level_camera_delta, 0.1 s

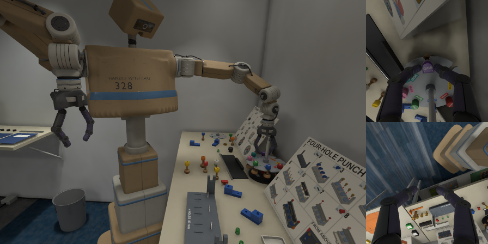R -316 202 544, 0 100 0, 48 0 88, 40, tips 0 -29 146, 0 28 147. L 437 408 946, 0 100 0, 94 0 -33, 25, tips 0 22 146, 0 -19 146. Base. Camera 1291, 0 26 97, 100 -1 0

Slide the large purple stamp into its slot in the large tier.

R500500500500500500501i500500500 L491475501501499499515t500506500i500492500 B500500500
